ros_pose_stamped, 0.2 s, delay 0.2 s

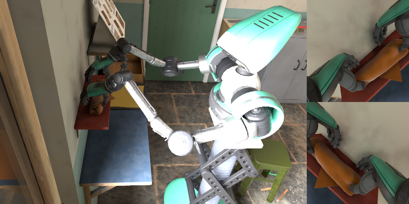R 643 -152 340, 15 12 -98, 96 24 17, 60, tips 15 8 124, 21 82 126, 4 83 125, -12 83 121, -28 85 109. L 637 -2 340, 13 -12 -98, -96 22 -16, 57, tips 15 -11 125, 21 -83 125, 4 -82 126, -12 -83 121, -27 -85 109. Base. Camera 488 904 1063, -9 -78 -62, -100 6 7
right_pose: {position: {x: 0.6435, y: -0.1520, z: 0.3400}, orientation: {x: 0.611, y: 0.786, z: 0.093, w: 0.020}}
right_gripper: {position: 0.0597}
right_thumb: {thumb_x: 0.0147, thumb_y: 0.0078, thumb_z: 0.1240}
right_index: {index_x: 0.0212, index_y: 0.0825, index_z: 0.1257}
right_middle: {middle_x: 0.0038, middle_y: 0.0826, middle_z: 0.1252}
right_ring: {ring_x: -0.0122, ring_y: 0.0827, ring_z: 0.1213}
right_little: {little_x: -0.0276, little_y: 0.0846, little_z: 0.1091}
left_pose: {position: {x: 0.6373, y: -0.0023, z: 0.3404}, orientation: {x: -0.620, y: 0.779, z: -0.090, w: 0.014}}
left_gripper: {position: 0.0569}
left_thumb: {thumb_x: 0.0148, thumb_y: -0.0106, thumb_z: 0.1247}
left_index: {index_x: 0.0214, index_y: -0.0826, index_z: 0.1251}
left_middle: {middle_x: 0.0039, middle_y: -0.0823, middle_z: 0.1256}
left_ring: {ring_x: -0.0124, ring_y: -0.0827, ring_z: 0.1214}
left_little: {little_x: -0.0273, little_y: -0.0851, little_z: 0.1089}
base: {forward: 0.0000, left: 0.0000, turn_left: 0.000}

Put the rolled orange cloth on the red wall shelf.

right_pose: {position: {x: 0.6059, y: -0.1528, z: 0.3944}, orientation: {x: 0.606, y: 0.784, z: 0.123, w: 0.055}}
right_gripper: {position: 0.0566}
right_thumb: {thumb_x: 0.0147, thumb_y: 0.0108, thumb_z: 0.1240}
right_index: {index_x: 0.0212, index_y: 0.0827, index_z: 0.1257}
right_middle: {middle_x: 0.0037, middle_y: 0.0826, middle_z: 0.1251}
right_ring: {ring_x: -0.0121, ring_y: 0.0828, ring_z: 0.1212}
right_little: {little_x: -0.0277, little_y: 0.0847, little_z: 0.1087}
left_pose: {position: {x: 0.6008, y: -0.0031, z: 0.3968}, orientation: {x: -0.615, y: 0.778, z: -0.117, w: 0.051}}
left_gripper: {position: 0.0563}
left_thumb: {thumb_x: 0.0148, thumb_y: -0.0109, thumb_z: 0.1247}
left_index: {index_x: 0.0214, index_y: -0.0826, index_z: 0.1250}
left_middle: {middle_x: 0.0040, middle_y: -0.0819, middle_z: 0.1248}
left_ring: {ring_x: -0.0129, ring_y: -0.0827, ring_z: 0.1216}
base: {forward: 0.0001, left: 0.0002, turn_left: 0.000}
